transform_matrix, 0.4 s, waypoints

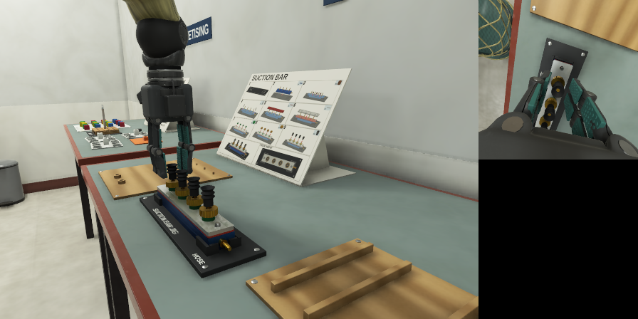R 659 -129 870, 0 0 -100, 100 -9 0, 36. Camera 422 -679 1019, 57 79 -24, 81 -59 -2
matrix: 0.088 0.996 0.002 0.659 0.996 -0.088 0.002 -0.129 0.003 0.002 -1.000 0.870; gripper: 0.036

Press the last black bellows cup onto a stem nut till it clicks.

matrix: 0.088 0.996 0.002 0.646 0.996 -0.088 0.003 -0.126 0.003 0.002 -1.000 0.944
